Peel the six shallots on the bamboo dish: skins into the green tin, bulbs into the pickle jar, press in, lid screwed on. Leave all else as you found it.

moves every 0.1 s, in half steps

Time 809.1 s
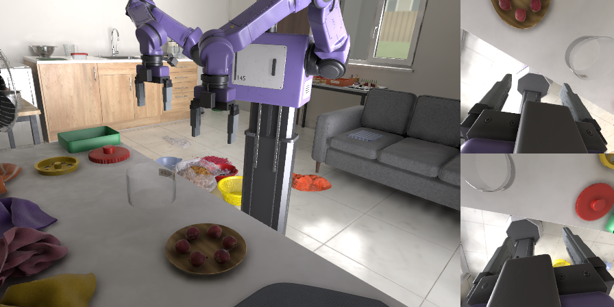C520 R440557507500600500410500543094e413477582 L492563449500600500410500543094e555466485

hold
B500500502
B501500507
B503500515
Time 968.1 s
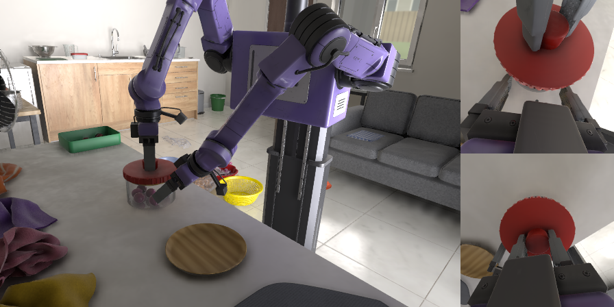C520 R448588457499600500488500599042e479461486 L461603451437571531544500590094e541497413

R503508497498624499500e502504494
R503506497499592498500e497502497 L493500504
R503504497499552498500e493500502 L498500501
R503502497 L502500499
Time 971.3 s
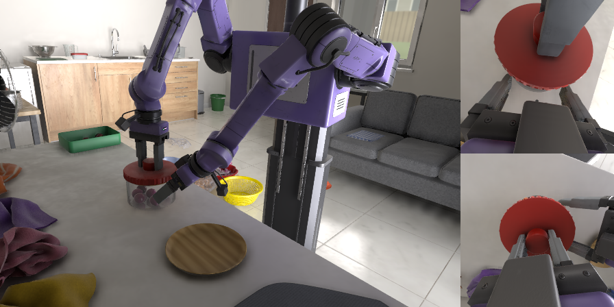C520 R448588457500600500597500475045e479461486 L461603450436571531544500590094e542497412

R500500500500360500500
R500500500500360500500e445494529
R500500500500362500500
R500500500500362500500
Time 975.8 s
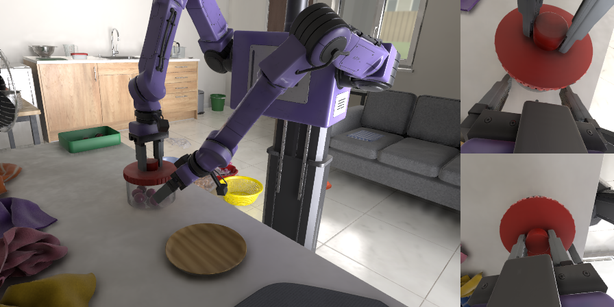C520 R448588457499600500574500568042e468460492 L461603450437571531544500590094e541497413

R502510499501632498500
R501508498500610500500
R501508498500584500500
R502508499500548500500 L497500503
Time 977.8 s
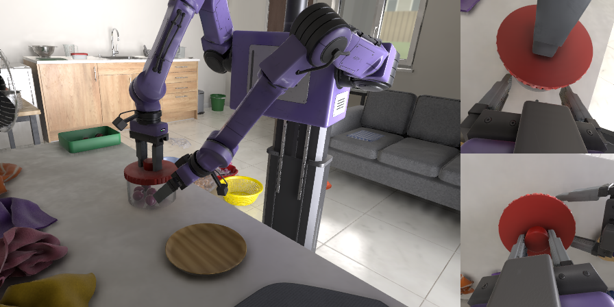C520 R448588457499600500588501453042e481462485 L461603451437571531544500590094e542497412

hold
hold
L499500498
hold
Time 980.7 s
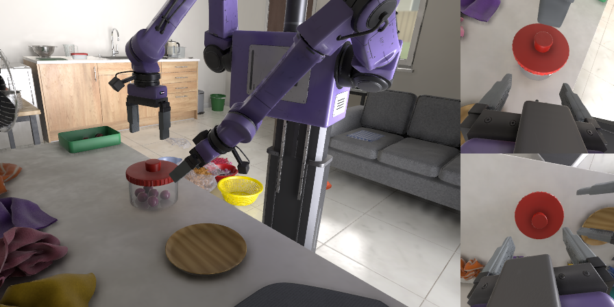C520 R448564457500600500588500453094e492451497 L473584445437571531544500590094e558481407

hold
hold
hold
hold
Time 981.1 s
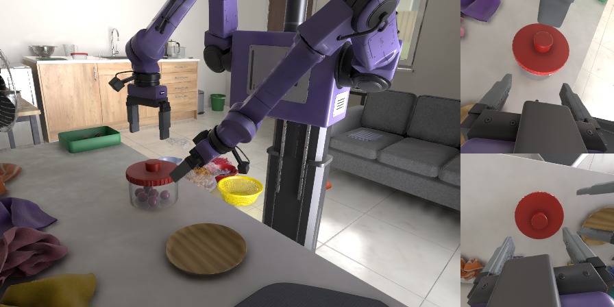C520 R448564457500600500588500453094e492451497 L473584445437571531544500590094e558481407

hold
hold
hold
hold
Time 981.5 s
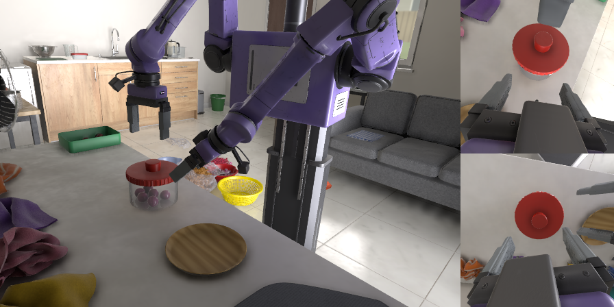C520 R448564457500600500588500453094e492451497 L473584445437571531544500590094e558481407

hold
hold
hold
hold
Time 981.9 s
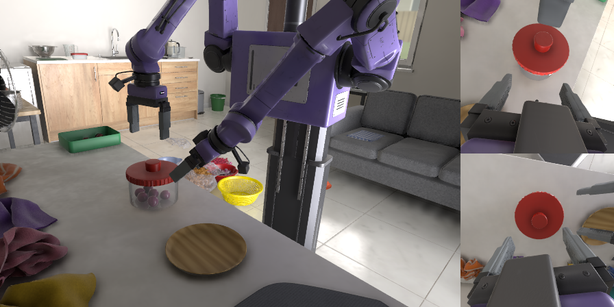C520 R448564457500600500588500453094e492451497 L473584445437571531544500590094e558481407

done
